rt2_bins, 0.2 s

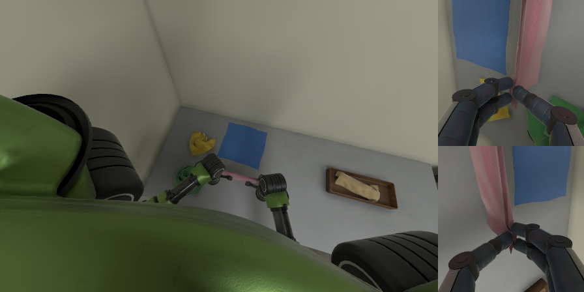R 316 -135 960, 53 0 -85, 85 0 53, 0, tips 0 -6 145, 12 9 147, -12 9 147. L 316 97 959, 53 0 -85, -85 -1 -53, 0, tips 0 10 145, 12 -6 147, -12 -5 147. Base. Head 18 66. Camera 87 18 1783, 39 13 -91, 30 -95 0

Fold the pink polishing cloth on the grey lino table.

0 137 128 119 128 128 128 255 128 128 128 128 128 128 128 128 128 137 127 120 128 128 128 255 128 128 128 128 128 128 128 128 128 128 128 128 128 128
